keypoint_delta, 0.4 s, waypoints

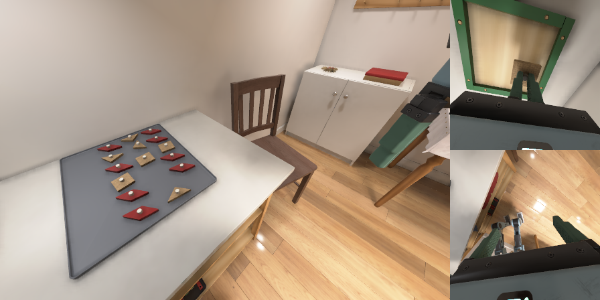R 279 145 150, 0 100 0, 100 0 -1, 110. L -725 335 89, 0 100 1, -73 0 68, 11. Base. Head 0 41. Camera 420, 0 66 75, 100 0 0

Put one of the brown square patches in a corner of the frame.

L443519469506500492490500507 B500500500
